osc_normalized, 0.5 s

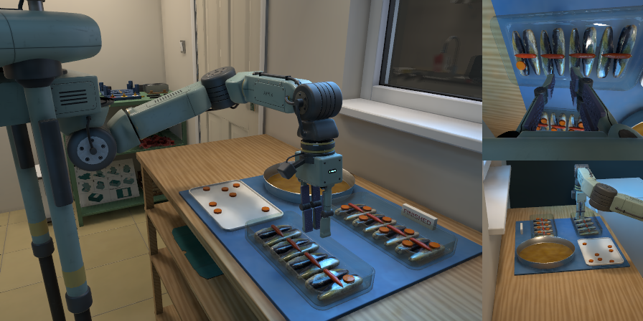R 471 -512 86, -2 -13 -99, 28 95 -13, 27. Base. Camera -75 -880 451, 63 70 -34, 74 -67 0

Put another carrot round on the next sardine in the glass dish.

[0.193, 0.665, 0.000, 0.094, -0.022, 0.015, 0.55, 0.000, 0.000, 0.000]
